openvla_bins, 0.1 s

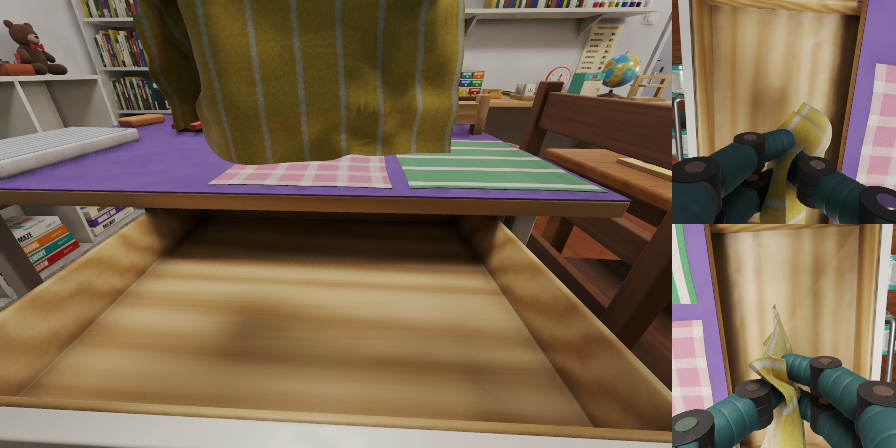R 63 -164 170, 0 88 47, -5 47 -88, 0, tips 0 -4 146, 12 5 146, -12 6 148. L -127 -165 176, 0 88 47, 4 -47 88, 0, tips 0 5 145, 12 -2 147, -12 0 147. Base. Head 3 29. Camera 917, 0 -88 -48

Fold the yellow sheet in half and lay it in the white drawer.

128 128 128 128 128 128 0 128 128 128 128 128 128 128 128 128 128 128 128 128 128 128 0 128 128 128 128 128 128 128 128 128 128 128 128 128 128
